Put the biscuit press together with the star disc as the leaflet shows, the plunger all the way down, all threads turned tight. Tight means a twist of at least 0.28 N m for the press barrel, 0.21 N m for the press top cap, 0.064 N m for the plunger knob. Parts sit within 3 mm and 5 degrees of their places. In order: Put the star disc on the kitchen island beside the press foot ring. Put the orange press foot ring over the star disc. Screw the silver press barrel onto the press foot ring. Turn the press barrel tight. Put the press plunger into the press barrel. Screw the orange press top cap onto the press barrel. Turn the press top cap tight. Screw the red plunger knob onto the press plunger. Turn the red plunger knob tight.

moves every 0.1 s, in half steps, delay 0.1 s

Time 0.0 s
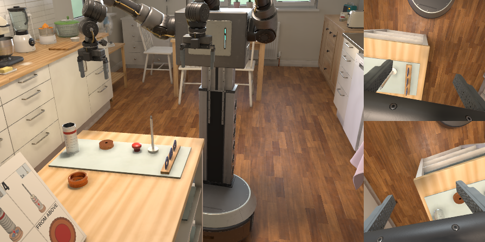C524 R399612629500600500595500470110e397519688 L513595598500600500595500470110e569495623

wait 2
R499498504
R493496506498498499500
R489492511
R486490514496496499500
R484488519496494499500
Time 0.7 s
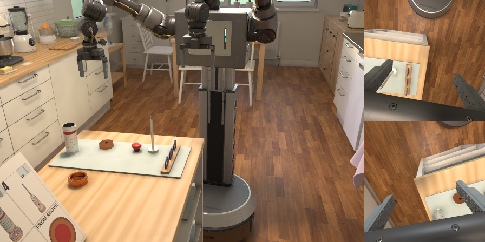C524 R397611630500600499596499471110e397519690 L513595598500600500595500470110e569495623

R480486524494492498500
R476484527493490495500e492498546
R475484531491490494500e492500553
R475486535491488494500e490504558
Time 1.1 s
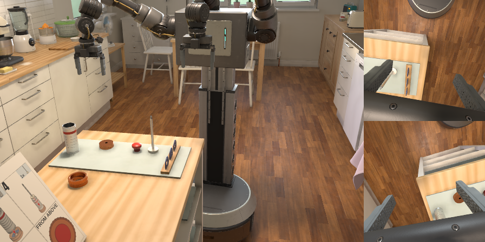C524 R394609634502600496597497476110e395520697 L513595598500600500595500470110e569495623

R476488538490486494500e487512564
R477490540488484493500e486516568
R482492540486480492500e486522572
R485496542484478491500e484530571
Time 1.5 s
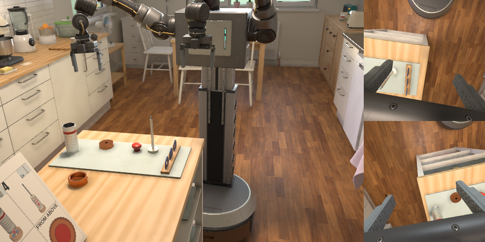C524 R389606641507599489598491485110e393521709 L513595598500600500595500470110e569495623

R491502539483474489500e484538571
R497508535481472488500e485544569
R503512529479468487500
R512516524477466488500
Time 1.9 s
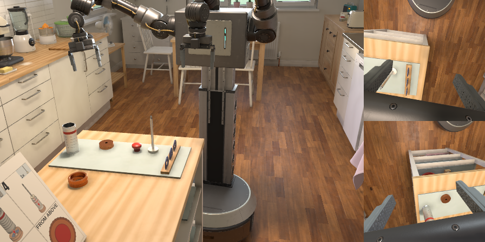C524 R387606649517597480599484502110e390528723 L513595598500600500595500470110e569495623

R519518516472462489500
R529522507470460488500
R538524498468456489500
R546524486465452490500e484584524
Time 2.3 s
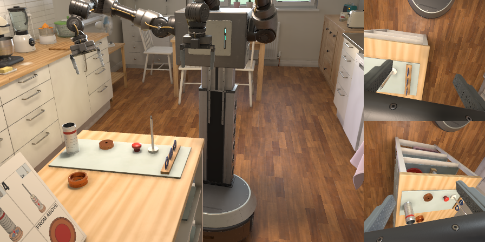C524 R390610652530590469593479529110e387541734 L513595598500600500595500470110e569495623

R557522476461446491500e483590510
R565518466458444492500e483594495
R573514458455442493500e484590481
R578510451455442495500e486586466
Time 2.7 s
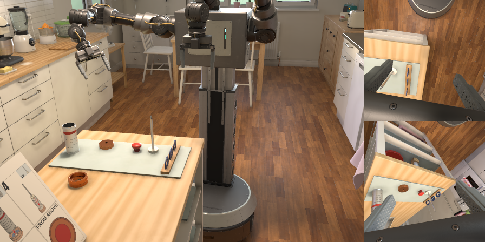C524 R400614648547579461576485563110e384558737 L513595598500600500595500470110e569495623

R582508447454440497500e484582453
R586506442454442497500e486576438
R587504438457444500500e489562425
R587506438462446502500e493550411
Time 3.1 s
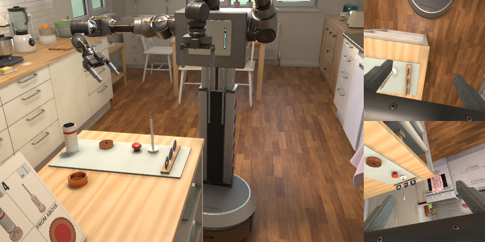C524 R415616639565566461546507588110e381573729 L513595598500600500595500470110e569495623

R589506439464446505500e495538401
R588506441467446508500e499524394
R587504444468448511500e502506393
R584500447471448514500e508490389
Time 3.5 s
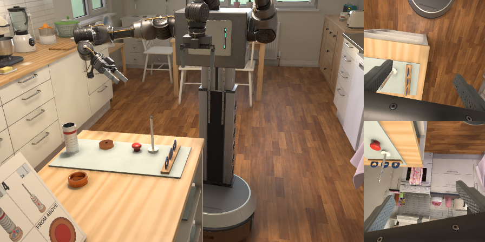C524 R432617627575559472512530595110e380581711 L513595598500600500595500470110e569495623

R580496452472448517500e512476389
R575494459472446521500e518458391
R564492463473448524500e522448397
R556490469474450526500e525436405
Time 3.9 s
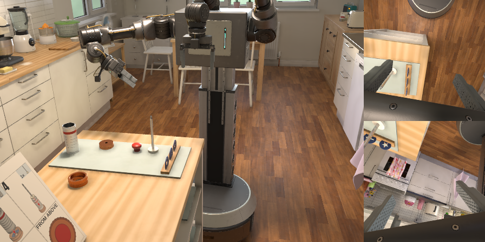C524 R447617618576563487476547585110e382578690 L513595598500600500595500470110e569495623

R544490472475452529500e531428413
R533488477477454532500e535416424
R522488478478456532500e541412430
R510486480480458533500e544410440
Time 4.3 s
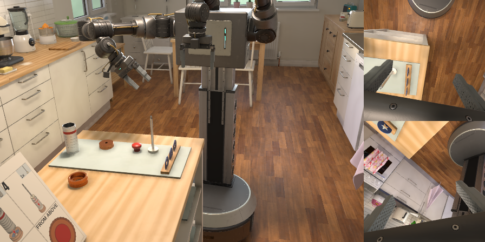C524 R456615612566575499443552564110e388564673 L513595598500600500595500470110e569495623

R501482481482460534500e544408451
R491480484484464535500e547408458
R484476485486468535500e548410467
R476474486488470534500e548412476
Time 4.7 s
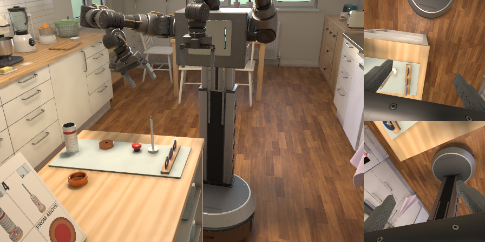C524 R456612609548588504419543539110e396547663 L513595598500600500595500470110e569495623

R471472486489474532500e547418484
R468470487490478530500e547422491
R468468489491480529500e545428496
R467468491493482527500e544434498
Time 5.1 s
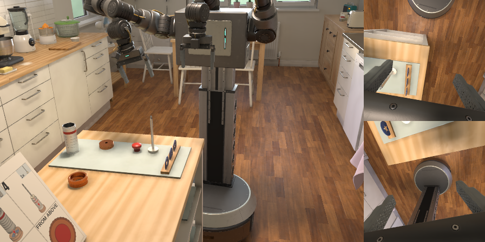C524 R451607606528596504406526521110e405532660 L513595598500600500595500470110e569495623

R468470494494484526500e540442501
R470470494495488524500e535448503
R472472495496490520500e530456506
R475474497498492516500e526464504
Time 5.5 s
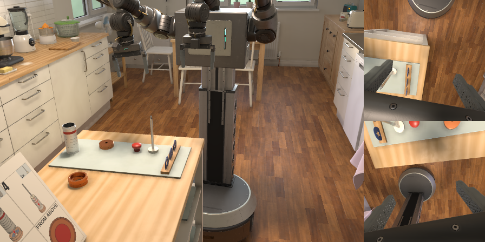C524 R445601605511599502401511510110e412520660 L513595598500600500595500470110e569495623

R479480498497492514500e522472504
R484484498498494510500e517478507
R489490500499498508500
hold
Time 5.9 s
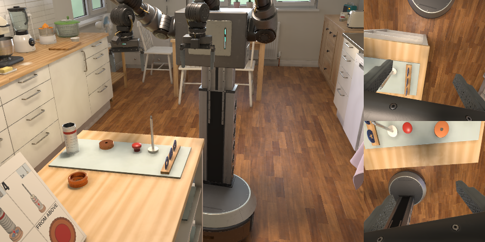C524 R441597604502600500400502505110e416515661 L513595598500600500595500470110e569495623

R500498500499500502500
hold
hold
B500500502
B500500508
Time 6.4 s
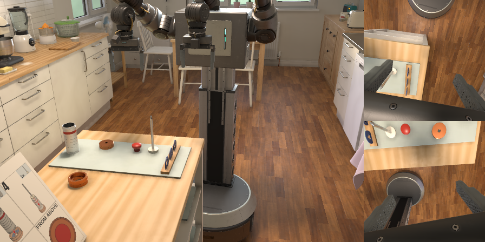C524 R440597604500600500400500504110e417514661 L513595598500600500595500470110e569495623

B500500516
B500500526
R503498497 L504500500 B500500534
L504500500 B500500543
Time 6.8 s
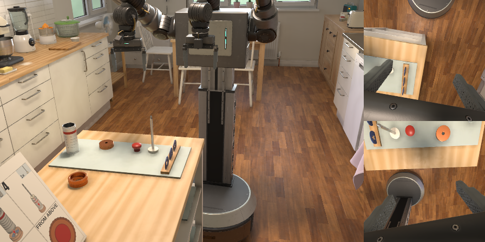C524 R444597600500600500400500500110e419514656 L517595597500600500596500474110e573495624

B500500551
R503500499 B500500558
L503500499 B500500565
B500500569
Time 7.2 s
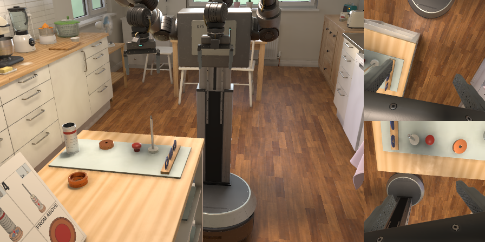C524 R461596587500600500401500486110e428514639 L533595595500600500599500488110e584495629

B500500576
B500500580
R504500501500498500500 B500500584
L503498503 B500500585
